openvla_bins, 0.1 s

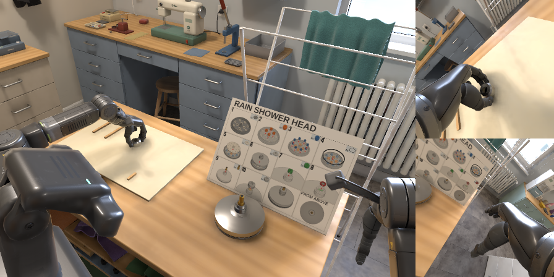R 313 191 598, -3 81 58, 55 -47 69, 96, tips 15 -12 123, 21 106 124, 4 106 125, -13 107 122, -28 104 102. L -285 10 1209, -4 81 58, -60 45 -66, 34, tips 15 -21 124, 24 -70 125, 6 -70 125, -10 -40 66, -22 -39 60. Base. Camera 748, 3 -81 -58

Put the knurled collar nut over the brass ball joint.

128 128 128 128 128 128 255 128 128 128 128 128 128 128 128 128 128 128 128 128 128 128 128 128 128 128 128 128 47 129 126 127 128 129 128 128 129 127 128 128 128 128 128 127 128 128 128
